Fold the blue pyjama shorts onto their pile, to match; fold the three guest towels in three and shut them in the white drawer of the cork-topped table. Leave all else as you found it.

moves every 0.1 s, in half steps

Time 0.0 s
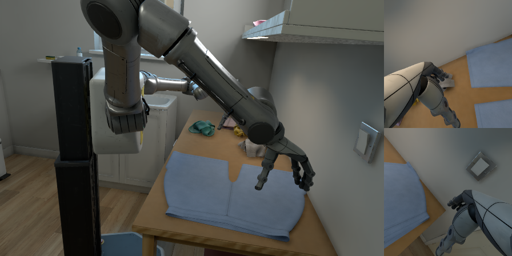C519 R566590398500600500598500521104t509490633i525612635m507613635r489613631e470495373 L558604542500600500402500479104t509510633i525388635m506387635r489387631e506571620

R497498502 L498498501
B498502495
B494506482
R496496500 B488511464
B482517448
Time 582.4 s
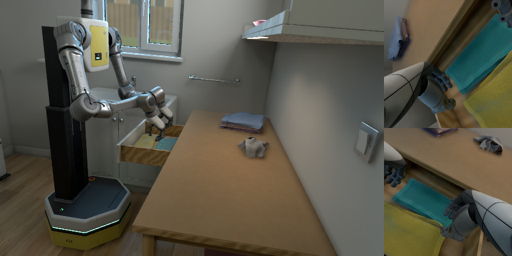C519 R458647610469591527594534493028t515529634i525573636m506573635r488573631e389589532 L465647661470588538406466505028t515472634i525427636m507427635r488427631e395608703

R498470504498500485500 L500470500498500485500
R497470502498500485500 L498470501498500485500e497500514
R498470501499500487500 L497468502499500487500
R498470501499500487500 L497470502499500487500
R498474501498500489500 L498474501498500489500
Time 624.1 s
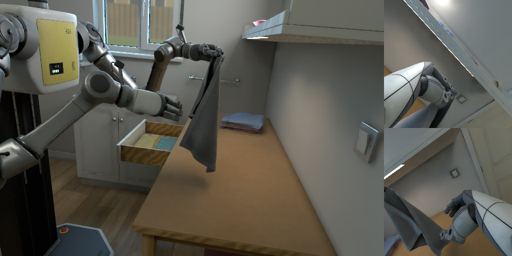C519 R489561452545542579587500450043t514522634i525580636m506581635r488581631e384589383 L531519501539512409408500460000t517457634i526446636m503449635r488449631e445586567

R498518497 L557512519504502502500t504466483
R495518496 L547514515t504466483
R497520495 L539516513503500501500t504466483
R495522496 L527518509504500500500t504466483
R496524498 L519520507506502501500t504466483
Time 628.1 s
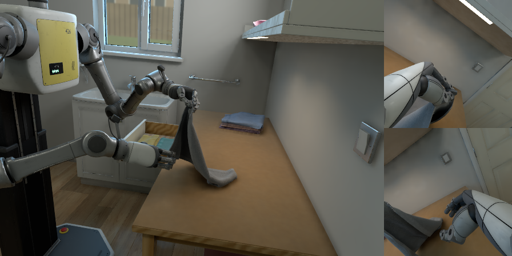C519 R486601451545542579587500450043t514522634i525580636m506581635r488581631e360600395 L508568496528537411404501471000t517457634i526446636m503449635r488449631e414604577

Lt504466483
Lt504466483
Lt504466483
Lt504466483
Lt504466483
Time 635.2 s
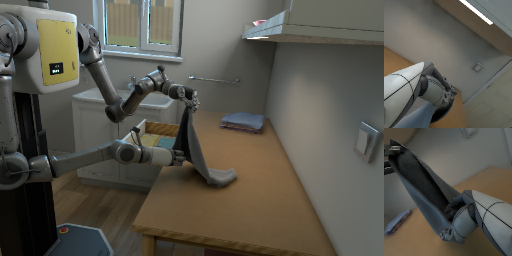C519 R493619494532536587594500466043t514522634i525580636m506581635r488581631e373609423 L508568496528537411404501470000t517457634i526446636m503449635r488449631e414604577

Lt504466483
Lt504466483
Rt500503500i500496500m500497500r500497500 Lt504466483
Rt501505500i500494500m500495500r500495500 Lt504466483
Ri500494500m500495500r500495500 Lt504466483
Rt501504500i500494500m500495500r500495500 Lt504466483
Rt501503500i500494500m500495500r500495500 Lt504466483
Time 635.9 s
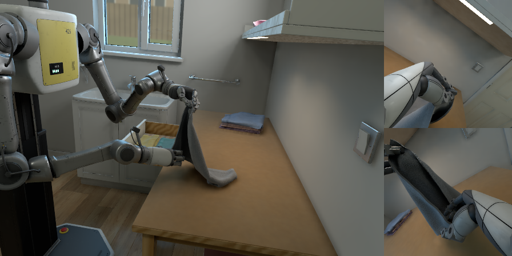C519 R493619494532536587594500466030t515527634i525572636m506574635r488574631e373609424 L508568496528537411404501470000t517457634i526446636m503449635r488449631e414604577

Rt500503500i500493500m500495500r500495500 Lt504466483
Rt501503500i500493499m500495500r500495500 Lt504466483
Rt501503500i500493499m500495500r500495500 Lt504466483
Rt501504500i500494500m500495500r500495500 Lt504466483
Rm500495500r500495500 Lt504466483
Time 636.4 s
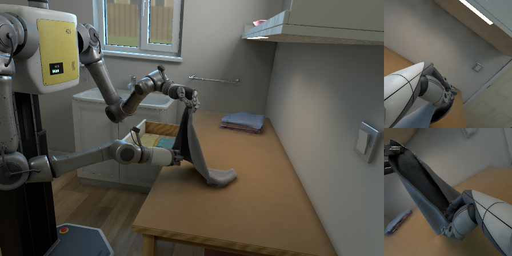C519 R493619494532536588594500466015t516532634i525562636m506566635r488566631e373609424 L508568496528537411404501470000t517457634i526446636m503449635r488449631e414604577

Rt501504500i500495500m500495500r500495500 Lt504466483
Rt501504500i500494500m500495500r500495500 Lt504466483
Rt501504500i500494500m500495500r500495500 Lt504466483
Rt501504500i500494499m500495499r500495500 Lt504466483
Rt501504501i500495499m500495500r500495500 Lt504466483
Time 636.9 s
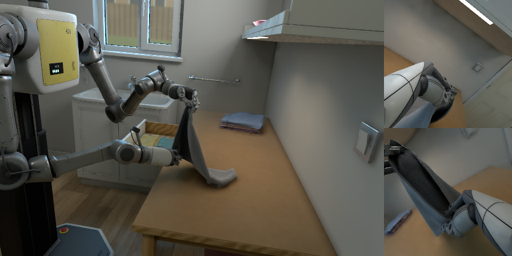C519 R493619494532536588594500466003t516537634i525554636m506558635r488558632e373609424 L508568496528537411404501470000t517457634i526446636m503449635r488449631e414604577

Rt501504500m500495500r500494500 Lt504466483
Rt501506500i499497499m500495500r500494500 Lt504466483
Rt501508499m500495499 Lt504466483
Rt501507498m500498499 Lt504466483
Rt502520493i497488496m500494497 Lt504466483
Rt504532486i495482492m500490494 Lt504466483
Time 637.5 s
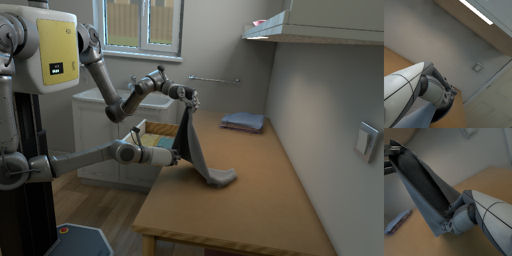C519 R493619494532536588594500466000t516539635i526554636m506555636r488551632e373609423 L508568496528537411404501470000t517457634i526446636m503449635r488449631e414604577

Rt505537482i493479490m499488493 Lt504466483
Rt505537483 Lt504466483
Rt505536483 Lt504466483
Rt505536483 Lt504466483
Rt505536483m501489494 Lt504466483
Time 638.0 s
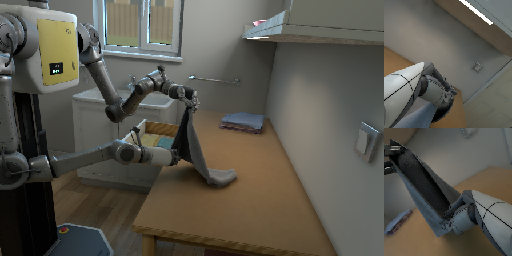C519 R493619494532536588594500466000t517541635i526553636m504554635r488551632e373609423 L508568496528537411404501470000t517457634i526446636m503449635r488449631e414604577

Rt505536483 Lt504466483
Rt505536483 Lt504466483
Rt505536483 Lt504466483
Rt505536483 Lt504466483
Rt505536483 Lt504466483
Rt505536483 Lt504466483
Rt505536483 Lt504466483
Rt505536483 Lt504466483
Rt505536483 Lt504466483
Rt505536483 Lt504466483
Rt505536483 Lt504466483
Rt505536483m499488494 Lt504466483
Rt505536483 Lt504466483
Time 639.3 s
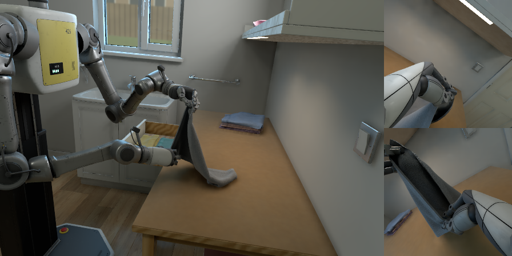C519 R493619494532536588594500466000t517541635i526554636m508554636r488551632e373609423 L508568496528537411404501470000t517457634i526446636m503449635r488449631e414604577

R499496494t505536483 Lt504466483
R498494482496498500500t505536483 Lt504466483
R499488465488498500500t505536483 Lt504466483
R499482446484500501500t505536483e516482436 L500500500t504466483
R502476435479500501500t505536483e519476425 Lt504466483
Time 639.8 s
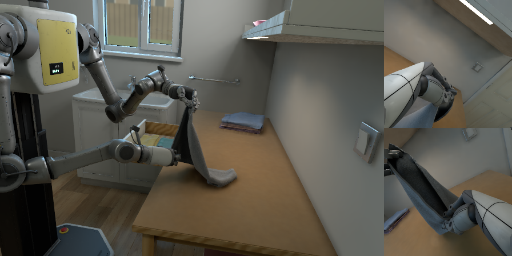C519 R493618487531542585594498466000t517541635i526553636m509554636r488551632e374607416 L508568496528537411404500471000t517457634i526446636m503449635r488449631e414604577

R501472433479498501500t505536483 L498498501500502500500t504466483
R500468436479498501500t505536483 L499496503t504466483
R501466441479498501500t505536483 Lt504466483
R502464447477500500500t505536483 L501498502t504466483
R502462451477500500500t505536483 L501500502t504466483
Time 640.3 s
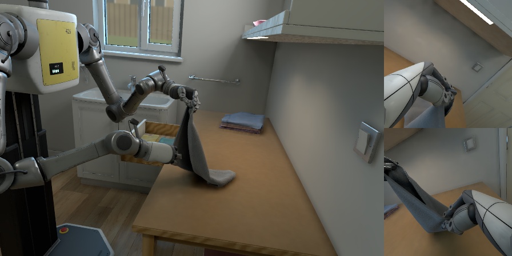C519 R494611471530558576594493468000t517541635i526553636m509554636r488551632e379600398 L509568497527537411404500471000t517457634i526446636m503449635r488449631e414603578

R503462456478500502500t505536483 L502498503501502502500t504466483
R503458460478498502500t505536483 L500498504t504466483
R504456465477498500500t505536483 L500498504t504466483
R505452466477498500500t505536483e540454451 L500498504t504466483
R503446467477498500500t505536483e543452452 L501498506500502500500t504466483
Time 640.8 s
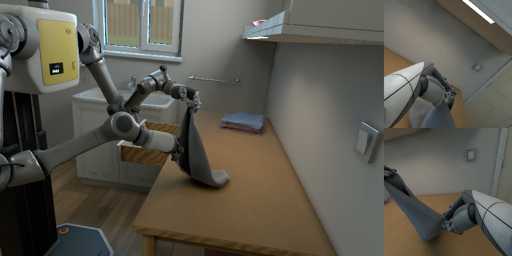C519 R495601460529572563595488471000t517541635i526554636m509554636r488551632e386590385 L509568497526538411404500472000t517457634i526446636m503449635r488449631e415602579

R503440470477500500500t505536483e545448455 L503498505t504466483
R504438472477500500500t505536483e547448461 L503498505500502500500t504466483
R505434473476500503500t505536483 L503498505t504466483
R504432476476498503500t505536483 L503498505500502500500t504466483
R503428482477498500500t505536483 L503498505t504466483
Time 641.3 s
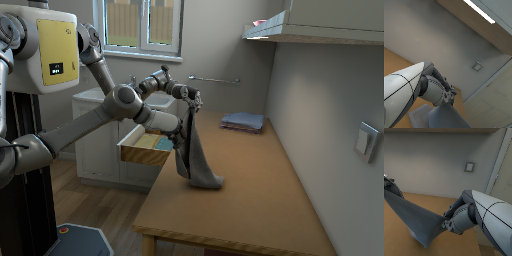C519 R496586452528584547595483474000t517541635i526554636m509554636r488551632e398577375 L511568498524538411404500474000t517457634i526446636m503449635r488449631e416601581

R503428486477498500500t505536483 L503498505500502500500t504466483
R504430491475500502500t505536483 L503498505500502500500t504466483
R506432494478500502500t505536483 L504498502t504466483
R507432500479498501500t505536483 L503498501500502500500t504466483
R507432503482498502500t505536483e559442501 L504498500t504466483
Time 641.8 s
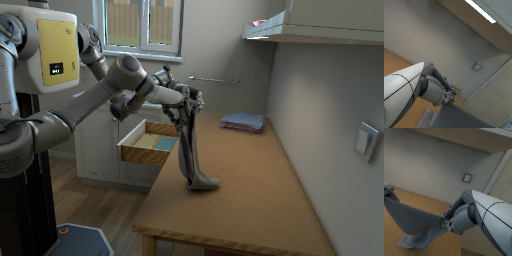C519 R498569449527592530595479478000t517541635i526554636m509554636r488551632e412564373 L512568498523538410403500475000t517457634i526446636m503449635r488449631e418601582

R507432507482500502500t505536483e561440504 L504498500500502500500t504466483
R506430510484500501500t505536483 L503498498t504466483
R507430515484500501500t505536483 L502498496499504498500t504466483
R507430515484498501500t505536483 L503498493t504466483
R506432517484498501500t505536483 L504498495500502500500t504466483
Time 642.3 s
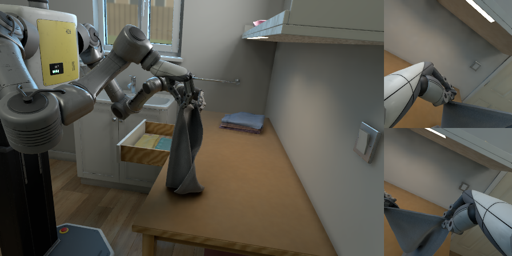C519 R500552450526595516596477482000t517541635i526554636m509554636r488551632e426549375 L513568497521537410403500478000t517457634i526446636m503449635r488449631e420600582

R506432517484500501500t505536483 L505498492t504466483
R506434520484500501500t505536483 L505498492500502500500t504466483
R506434520487500501500t505536483 L505498490t504466483
R507436522491500501500t505536483e541444524 L505500490500502500500t504466483
R506438525496500500500t505536483e535442523 L505500485500504500500t504466483
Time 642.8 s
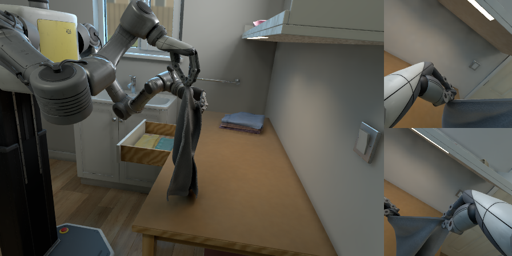C519 R503536455525597505596476485000t517542635i526554636m509554636r488551632e439536382 L515568494520537409402500479000t517457634i526446636m503449635r488449631e422599580

R504440528t505536483e528422511 L503500479t504466483
R504442533t505536483e524408508 L505498473500504500500t504466483
R506442536t505536483e524414516 L505500466t504466483
R506446539t505536483e523420521 L506500468t504466483
R505456535t505536483e515436517 L505500473500502500500t504466483
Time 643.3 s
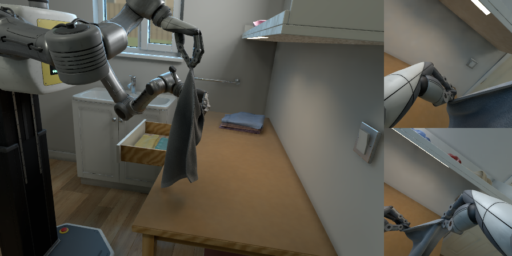C519 R505523464524597503596476485000t517542635i526554636m509554636r488551632e446515386 L517568487517537409402500481000t517457634i526446636m503449635r488449631e425598575

R500468523t505536483 L501502483t504466483
R497480511t505536483 L499504491502502499500t504466483
Rt505536483 Lt504466483
R497492499t505536483 Lt504466483
Rt505536483 Lt504466483
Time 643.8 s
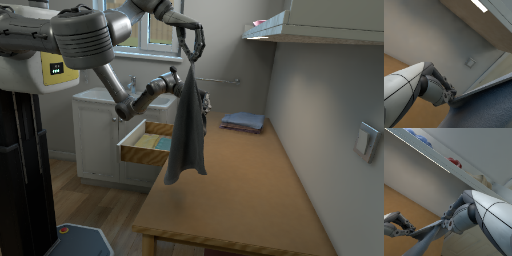C519 R505520467525597503596476485000t517542635i526554636m509554636r488551632e447510388 L517568484516537409402500482000t517457634i526446636m503449635r488449631e427598574

Rt505536483 Lt504466483
Rt505536483 Lt504466483
Rt505536483 Lt504466483
Rt505536483 Lt504466483
Rt505536483 Lt504466483
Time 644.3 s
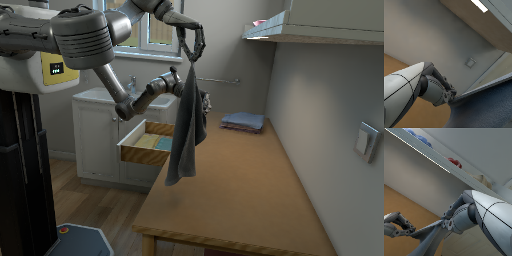C519 R505520467525597504596476485000t517542635i526554636m509554636r488551632e447510388 L517568484516537409402500482000t517457634i526446636m503449635r488449631e427598574

Rt505536483 Lt504466483
Rt505536483 Lt504466483
Rt505536483 Lt504466483
Rt505536483 Lt504466483
Rt505536483 Lt504466483
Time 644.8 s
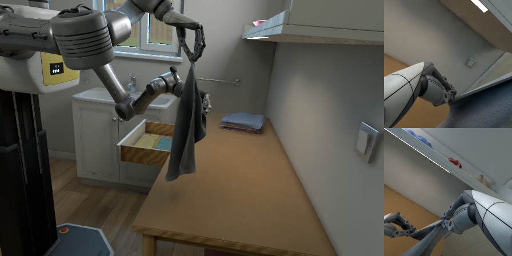C519 R505520467525597504596476485000t517542635i526554636m509554636r488551632e447510388 L518568484516537409402500482000t517457634i526446636m503449635r488449631e427598574

Rt505536483 Lt504466483
Rt505536483 Lt504466483
Rt505536482 Lt504466483
Rt505536482 Lt504466483
Rt505536483 Lt504466484i494520491
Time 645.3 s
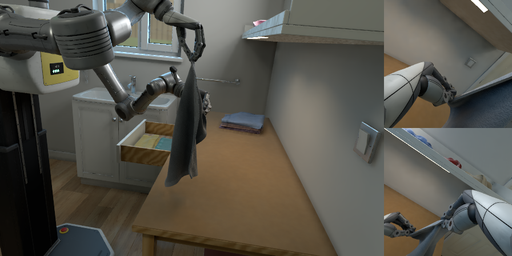C519 R505520467525597504596476485000t517542635i526554636m509554636r488551632e447510388 L518568484516537409402500482000t517457634i526446636m503449635r488449631e427598574

Rt505536483 L497502502t502479490i497508497m503501498r500492501
Rt505536483 L498500504t498503498i500489501m503486501r499480502
Rt505536482 L498498504t496521500i500476501m502476501r499474500
Rt505536482 L498498504t496525501i499475499m501476501r501482499
Rt505536483 L497494502t496521500i499482498m501486499r501491499
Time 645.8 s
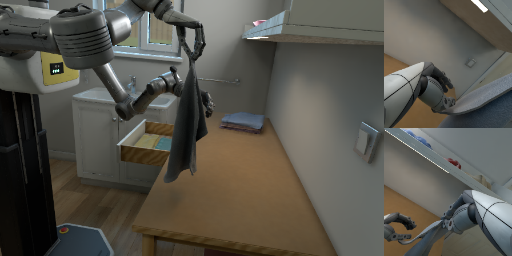C519 R505519467525597504596476485000t517542635i526554636m509554636r488551632e447510388 L517568485516538409402500482032t515474634i525425636m506426636r488424632e427598574

Rt505536483 L497492502t499507500i499493499m501492499r501494500
Rt505536483 L497492502i500499500r500496500
Rt505536483 L497494502t500498500m500498500
Rt505536483
Rt505536483
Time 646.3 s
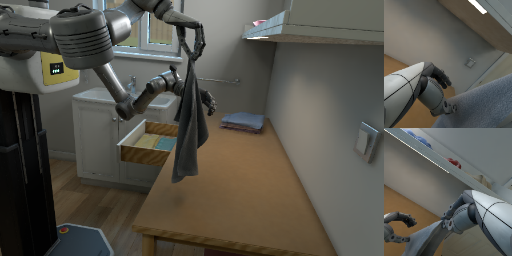C519 R505519467525597504596476485000t517542635i526554636m509554636r488551632e447510388 L517567485516538409402500482045t514480634i525419635m507419635r489418631e427598574

Rt505536482
Rt505536482
Rt505536483
Rt505536483
Rt505536483 L496496505
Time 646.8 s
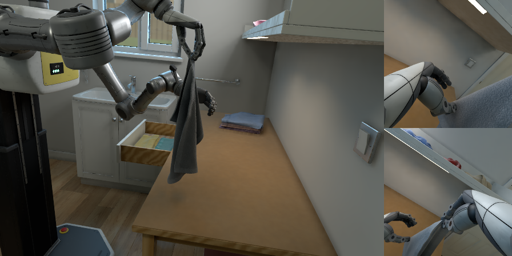C519 R505519467525597504596476485000t517542635i526554636m509554636r488551632e447510388 L517567485516538409402500482045t514480634i525419635m507419635r489418631e427598574

Rt505536483 L495492510500504500500
Rt505536483 L496490519500508500500
Rt505536483 L495486527500510500500e517480550
Rt505536482 L495484534500512500500
Rt505536482 L495484536500512500500
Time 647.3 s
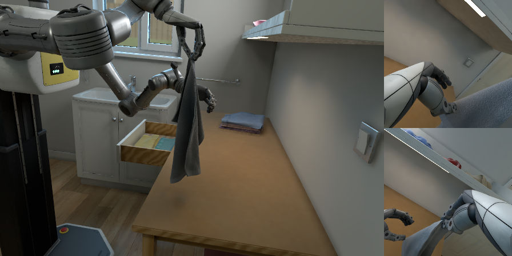C519 R505519467525597504596476485000t517542635i526554636m509554636r488551632e447510388 L516564490510538408401500489045t514480634i525419635m507419635r489418631e430594584

Rt505536483 L497484537498512501500
Rt505536483 L496486535497512499500
R497498499t505536483 L498486534499514498500
Rt505536483 L499488536500516500500
Rt505536483 L502488537498516501500
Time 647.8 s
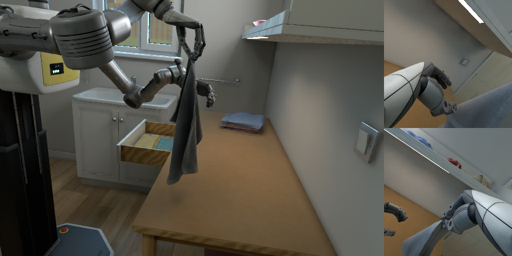C519 R505519467525597504596476485000t517542635i526554636m509554636r488551632e447510388 L516561499499537407400500501045t514480634i525419635m507419635r489418631e432586598

Rt505536483 L501490535497516499500
Rt505536482 L499488536497516499500
Rt505536482 L499488536497516499500
Rt505536483 L501490532498514501500
Rt505536483 L502492525498510501500
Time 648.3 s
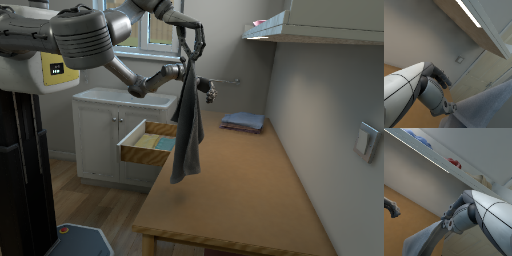C519 R505519467525597504596476485000t517542635i526554636m509554636r488551632e447510388 L516559508487534407401500514045t514480634i525419635m507419635r489418631e434575612

Rt505536483 L501494516500506500500
Rt505536483
Rt505536483
Rt505536483 L496498498500500500500
Rt505536482
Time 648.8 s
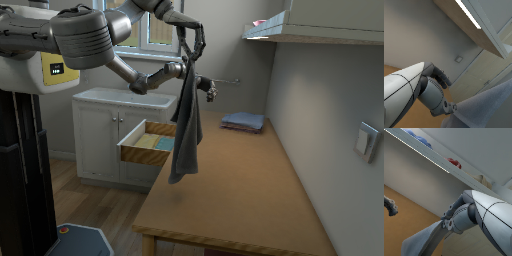C519 R505519467525597504596476485000t517542635i526554636m509554636r488551632e447510388 L516558510484534407401500517045t514480634i525419635m507419635r489418631e434572615

Rt505536482
Rt505536483
Rt505536483
Rt505536483
Rt505536483
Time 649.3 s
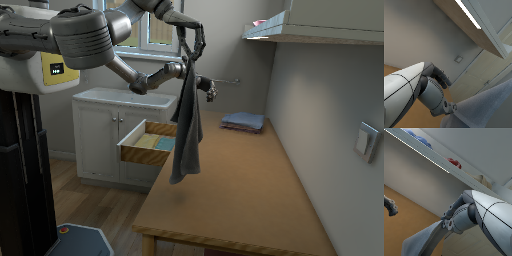C519 R505519467525597504596476485000t517542635i526554636m509554636r488551632e447510388 L516558510484534407401500517045t514480634i525419635m507419635r489418631e434572615

Rt505536483
Rt505536483
Rt505536482
Rt505536482 L497498495
Rt505536483
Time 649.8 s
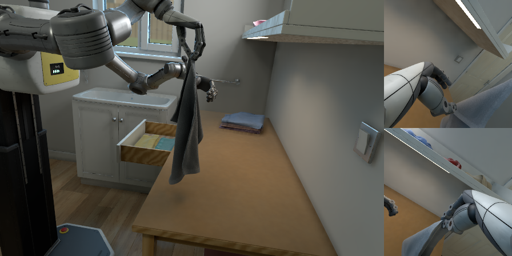C519 R505519467525597504596476485000t517542635i526554636m509554636r488551632e447510388 L516558510484534407401500517045t514480634i525419635m507419635r489418631e434573615

Rt505536483
Rt505536483
Rt505536483
Rt505536483
Rt505536483
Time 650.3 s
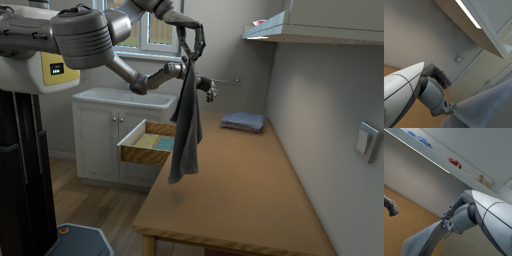C519 R505519467525597504596476485000t517542635i526554636m509554636r488551632e447510388 L516558510484534407401500517045t514480634i525419635m507419635r489418631e434573614

Rt505536482
Rt505536482
Rt505536483
Rt505536483
Rt505536483
Rt505536483
R496498498500502500500t505536483
